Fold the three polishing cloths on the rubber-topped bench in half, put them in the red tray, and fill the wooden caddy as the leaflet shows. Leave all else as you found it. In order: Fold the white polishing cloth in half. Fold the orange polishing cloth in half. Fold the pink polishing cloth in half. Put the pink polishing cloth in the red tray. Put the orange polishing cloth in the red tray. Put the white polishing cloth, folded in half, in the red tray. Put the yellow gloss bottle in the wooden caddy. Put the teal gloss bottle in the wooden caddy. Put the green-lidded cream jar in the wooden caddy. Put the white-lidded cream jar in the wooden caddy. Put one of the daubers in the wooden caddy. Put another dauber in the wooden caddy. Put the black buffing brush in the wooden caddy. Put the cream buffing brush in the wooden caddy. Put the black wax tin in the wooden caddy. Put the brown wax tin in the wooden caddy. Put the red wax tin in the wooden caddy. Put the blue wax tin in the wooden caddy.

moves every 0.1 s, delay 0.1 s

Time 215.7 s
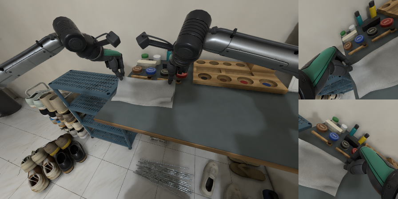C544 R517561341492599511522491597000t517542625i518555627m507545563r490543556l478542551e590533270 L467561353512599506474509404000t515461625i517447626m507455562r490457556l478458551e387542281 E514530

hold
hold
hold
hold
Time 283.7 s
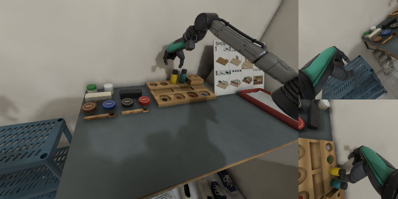C535 R528543389520590538412500547038t515511624i515583626m506544574r490540566l478539560e587528300 L397542282507596527511526404015t515474624i515432625m506457574r490460566l479461560e386529166 E483522

R448501483500496501500e483495507
R447502483500496501500e478495509
R445503483500496500500e473496510
R443504484500496500500e469496510
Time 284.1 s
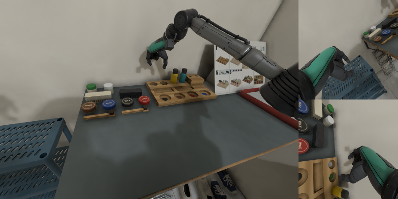C535 R507544383518591538409500542038t515511624i515583626m506544574r490540566l478539560e579526303 L397542282507596527511526404015t515474624i515432625m506457574r490460566l479461560e386528166 E483522

R442506484500497500500e467497509
R442506484500497501500e467497507
R443506484501496500500
R445507484501496500500
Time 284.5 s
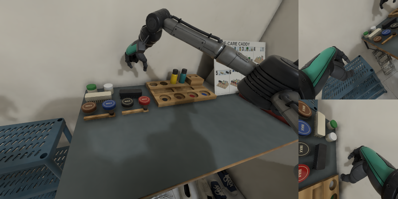C535 R484546377516591539407500538038t515511624i515583626m506544574r490540566l478539560e565525306 L397542282507596527511526404015t515474624i515432625m506457574r490460566l479461560e386529166 E483522

R446507484500496500500
R449508486500496501500
R452508487500496501500
R456509489501497501500e465500498
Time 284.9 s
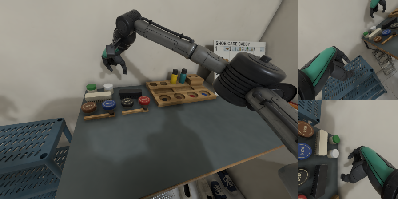C535 R463549371514591540405500532038t515511624i515583626m506544574r490540566l478539560e549525307 L397542282507596527511526404015t515474624i515432625m506457574r490460566l479461560e386529166 E483522

R460509490501497500500e469499495
R465509492501496500500
R470510494
R475511496500498501500
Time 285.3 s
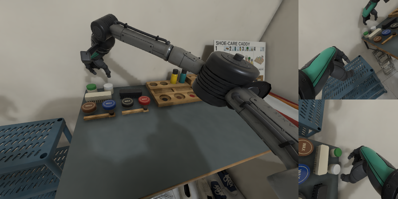C535 R447553367512591541404500528038t515511624i515583626m506544574r490540566l478539560e537526305 L397542282507596527511526404015t515474624i515432625m506457574r490460566l479461560e386529166 E483522

R478512497
R481513499
R482516501
R484518503
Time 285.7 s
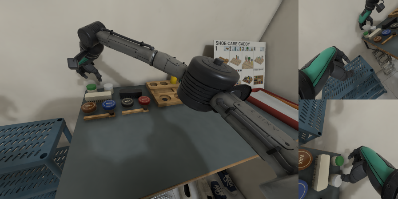C535 R438559366511591540404500527038t515511624i515583626m506544574r490540566l478539560e528529303 L397542282507596527511526404015t515474624i515432625m506457574r490460566l479461560e386529166 E483522

R488516503
R492512503
R496508502
hold
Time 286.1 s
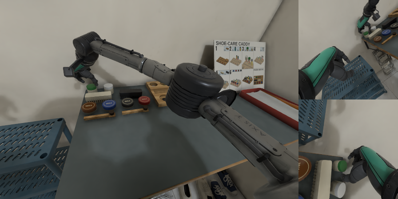C535 R434565368511591540404500527038t515511624i515583626m506544574r490540566l478539560e523531301 L397542282507596527511526404015t515474624i515432625m506457574r490460566l479461560e386529166 E483522

hold
hold
R501501501
R501503502
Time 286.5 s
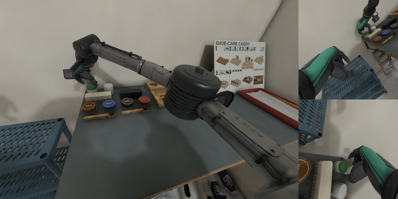C535 R433565368511591541404500527038t515511624i515583626m506544574r490540566l478539560e524531302 L397542282507596527511526404015t515474624i515432625m506457574r490460566l479461560e386529166 E483522

R501506504
R500507504
R500509504
R500508504
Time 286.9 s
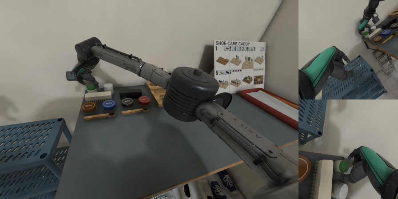C535 R433568370511591540404500527038t515511624i515583626m506544574r490540566l478539560e523533301 L397542282507596527511526404015t515474624i515432625m506457574r490460566l479461560e386529166 E483522

R501507503
R500504502
hold
hold
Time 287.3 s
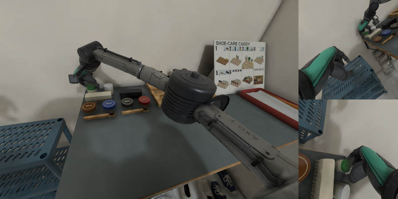C535 R434571371511591540404500527038t515511624i515583626m506544574r490540566l478539560e522534301 L397542282507596527511526404015t515474624i515432625m506457574r490460566l479461560e386529166 E483522

hold
Rt500503500i500498500
R501500500t500506500i500496500
hold
Rt500504500i500495500
Rt500503500i500494500
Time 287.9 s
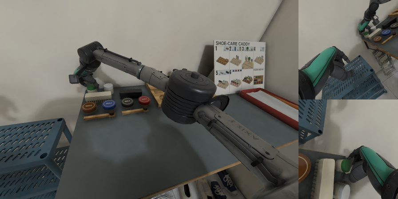C535 R434571371511591541404500527032t515515624i515580626m506544574r490540566l478539560e522534301 L397542282507596527511526404015t515474624i515432625m506457574r490460566l479461560e386529166 E483522

Rt500503500i500494500
Rt500504500i500493500
Rt500504500i500493500
Rt500501500i500497499
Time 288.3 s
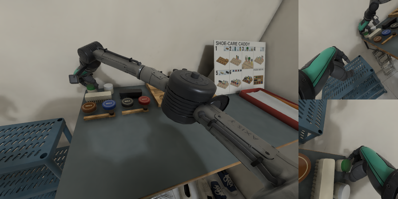C535 R434571371511591541404500527025t515519624i515574626m506543574r490540566l478539560e522534301 L397542282507596527511526404015t515474624i515432625m506457574r490460566l479461560e386529166 E483522

Rt500506499i501492498m500500499r500500499l500500499
Rt501511498i502487497m500500497r500500497l501500497
Rt501515497i502485497
Rm500500497r500500497l501501497
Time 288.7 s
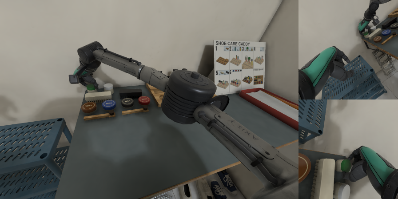C535 R434571371511591540404500527024t515519624i515572625m506544572r490540563l479539558e522534301 L397542282507596527511526404015t515474624i515432625m506457574r490460566l479461560e386529166 E483522

Rt501515497i502485497m500500497r500500497l501501497
Rm500500497
Rm500500497r500500497l500500498
Rm500500497r500500497l500500498
hold
Rm500500497r500501498l500501498
